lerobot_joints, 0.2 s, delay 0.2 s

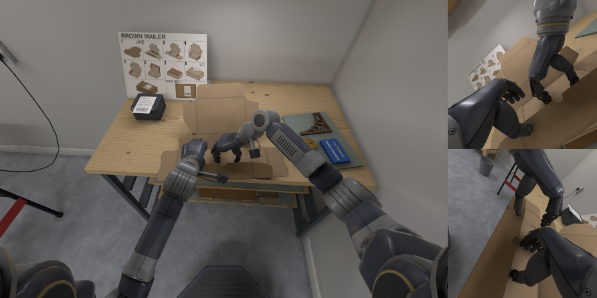R joints 20 50 -61 65 72 -70 -55, 525 -14 867, 1 0 -100, 10 99 0, 53, tips 15 13 124, 21 81 125, 4 81 125, -12 82 122, -27 84 109. L joints 8 1 -31 107 -21 -51 23, 506 76 910, 41 -4 -91, -91 7 -41, 57, tips 11 -9 124, 21 -81 125, 4 -81 125, -12 -82 122, -28 -84 109. Torso joints 618. Base. Head 0 52. Camera 100 -1 1473, 62 0 -78, 0 -100 0
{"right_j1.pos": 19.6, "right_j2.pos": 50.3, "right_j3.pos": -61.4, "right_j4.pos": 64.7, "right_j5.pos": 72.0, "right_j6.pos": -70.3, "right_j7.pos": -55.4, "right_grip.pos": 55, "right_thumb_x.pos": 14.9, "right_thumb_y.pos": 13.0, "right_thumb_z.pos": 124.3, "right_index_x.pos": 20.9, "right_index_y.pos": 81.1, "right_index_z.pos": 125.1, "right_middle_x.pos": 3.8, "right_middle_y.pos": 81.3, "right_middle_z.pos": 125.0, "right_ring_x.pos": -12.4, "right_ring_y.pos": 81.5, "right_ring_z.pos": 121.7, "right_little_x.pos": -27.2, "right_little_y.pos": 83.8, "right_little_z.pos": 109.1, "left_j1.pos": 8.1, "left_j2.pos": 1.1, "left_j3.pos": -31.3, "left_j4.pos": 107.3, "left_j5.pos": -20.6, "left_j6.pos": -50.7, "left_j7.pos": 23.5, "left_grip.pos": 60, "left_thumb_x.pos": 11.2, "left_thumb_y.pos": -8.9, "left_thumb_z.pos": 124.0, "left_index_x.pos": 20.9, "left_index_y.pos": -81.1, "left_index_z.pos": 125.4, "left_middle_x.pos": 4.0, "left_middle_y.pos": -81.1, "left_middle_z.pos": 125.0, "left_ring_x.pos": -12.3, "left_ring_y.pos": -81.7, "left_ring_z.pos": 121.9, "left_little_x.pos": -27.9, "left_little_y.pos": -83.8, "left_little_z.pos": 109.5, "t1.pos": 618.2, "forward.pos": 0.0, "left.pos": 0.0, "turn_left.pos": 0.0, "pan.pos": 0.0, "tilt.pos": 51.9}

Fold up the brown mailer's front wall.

{"right_j1.pos": 19.4, "right_j2.pos": 49.1, "right_j3.pos": -61.6, "right_j4.pos": 63.1, "right_j5.pos": 72.2, "right_j6.pos": -69.5, "right_j7.pos": -57.3, "right_grip.pos": 55, "right_thumb_x.pos": 13.5, "right_thumb_y.pos": 14.3, "right_thumb_z.pos": 124.8, "right_index_x.pos": 21.0, "right_index_y.pos": 83.1, "right_index_z.pos": 125.6, "right_middle_x.pos": 4.0, "right_middle_y.pos": 81.4, "right_middle_z.pos": 125.4, "right_ring_x.pos": -12.4, "right_ring_y.pos": 81.1, "right_ring_z.pos": 121.7, "right_little_x.pos": -27.2, "right_little_y.pos": 83.8, "right_little_z.pos": 109.1, "left_j1.pos": 8.6, "left_j2.pos": -1.3, "left_j3.pos": -30.6, "left_j4.pos": 109.2, "left_j5.pos": -20.0, "left_j6.pos": -49.9, "left_j7.pos": 22.7, "left_grip.pos": 45, "left_thumb_x.pos": 12.8, "left_thumb_y.pos": -23.6, "left_thumb_z.pos": 123.8, "left_index_x.pos": 20.9, "left_index_y.pos": -81.1, "left_index_z.pos": 125.4, "left_middle_x.pos": 4.0, "left_middle_y.pos": -81.0, "left_middle_z.pos": 125.4, "left_ring_x.pos": -12.3, "left_ring_y.pos": -81.8, "left_ring_z.pos": 121.9, "left_little_x.pos": -27.8, "left_little_y.pos": -83.8, "left_little_z.pos": 109.5, "t1.pos": 616.7, "forward.pos": 0.3, "left.pos": 0.0, "turn_left.pos": 0.0, "pan.pos": -0.1, "tilt.pos": 51.9}
